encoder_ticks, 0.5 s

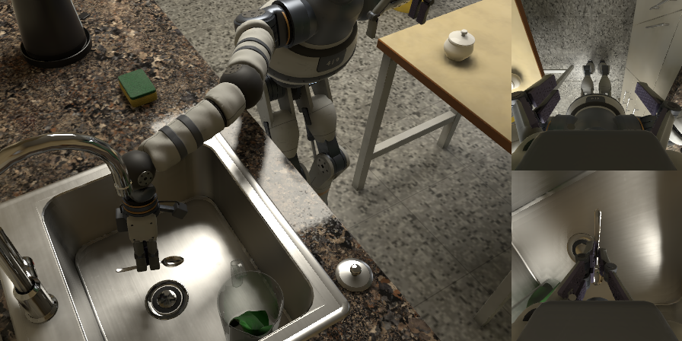R joints 130 30 -76 52 73 -73 28, 392 -679 79, 17 -14 -98, -93 30 -21, 5. L joints 160 10 97 85 -43 -106 85, 281 -7 344, 0 0 -100, 0 -100 0, 120. Torso joints 377. Camera 950 -755 960, -56 33 -76, 50 86 1
3523,2390,1180,2636,2876,1223,2371,5,3870,2163,3149,3014,1559,845,3011,120,377

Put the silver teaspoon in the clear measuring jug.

3622,2204,1190,2801,2916,1339,2021,0,3869,2164,3148,3015,1558,846,3011,120,377
